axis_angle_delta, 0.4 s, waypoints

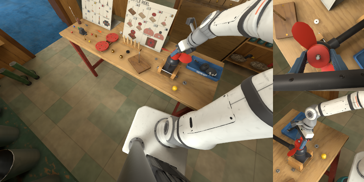R 495 105 192, 27 31 -91, 74 -67 -1, 55. Camera -19 172 602, 40 16 -90, 36 -93 0

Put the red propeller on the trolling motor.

position: -0.1 0.0 -0.1; rotation: 0.75 -0.64 -0.16 0.1; gripper: 6.7
